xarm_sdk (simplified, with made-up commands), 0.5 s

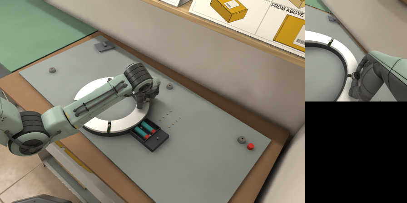R 664 -86 807, 0 0 -100, 91 42 0, 16, tips 22 32 129, 23 80 131, 8 52 89, -13 48 80. Base. Camera 168 -549 1510, 53 45 -72, 68 -73 5
arm.set_servo_cartesian([663.7, -86.0, 807.2, 179.9, 0.3, 114.7])
arm.set_gripper_position(116)
arm.move_thumb(22.1, 31.5, 128.8)
arm.move_index(22.9, 80.3, 130.8)
arm.move_middle(8.2, 52.4, 89.0)
arm.move_ring(-13.4, 48.5, 79.6)
base.move(0.0, 0.0, 0.0)

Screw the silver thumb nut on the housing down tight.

arm.set_servo_cartesian([663.9, -85.7, 807.2, 179.9, 0.1, 113.5])
arm.set_gripper_position(57)
arm.move_thumb(22.1, 36.5, 128.8)
arm.move_index(24.1, 73.9, 130.9)
arm.move_middle(8.2, 52.4, 89.1)
arm.move_ring(-13.4, 48.3, 78.9)
